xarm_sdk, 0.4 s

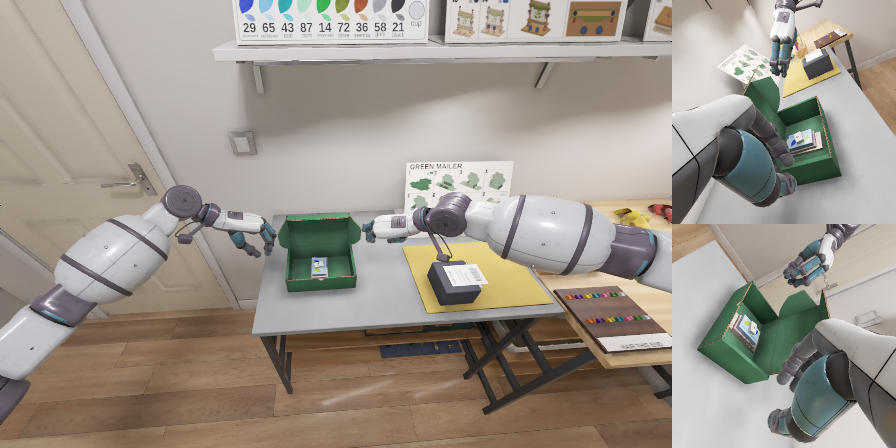R 678 -192 966, 51 0 -86, 17 98 11, 35, tips 21 28 153, 29 84 155, 6 83 154. L 662 184 958, -2 -19 -98, -26 95 -18, 10, tips 21 -43 153, 30 -73 154, 6 -73 154. Base. Camera 148 -6 1524, 74 -6 -67, -8 -100 0
right.set_servo_cartesian([678.3, -191.7, 966.4, 173.0, 29.7, 166.4])
right.set_gripper_position(253)
right.move_thumb(20.9, 27.7, 153.5)
right.move_index(29.4, 83.6, 154.6)
right.move_middle(5.6, 83.3, 154.4)
left.set_servo_cartesian([661.9, 184.2, 957.8, -169.6, -4.0, -165.4])
left.set_gripper_position(69)
left.move_thumb(21.1, -43.1, 153.2)
left.move_index(29.8, -73.1, 154.5)
left.move_middle(5.7, -73.2, 154.4)
base.move(0.0, 0.0, 0.0)

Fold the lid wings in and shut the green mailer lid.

right.set_servo_cartesian([709.2, -198.9, 973.7, 171.6, 17.5, 152.5])
right.set_gripper_position(271)
right.move_thumb(20.9, 28.7, 153.5)
right.move_index(29.4, 85.7, 154.6)
right.move_middle(5.7, 85.7, 154.4)
left.set_servo_cartesian([690.4, 206.2, 974.5, -172.2, -7.0, -152.5])
left.set_gripper_position(131)
left.move_thumb(21.0, -39.4, 153.3)
left.move_index(29.8, -76.5, 154.6)
left.move_middle(5.7, -76.6, 154.5)
base.move(-0.1, 0.0, 0.0)
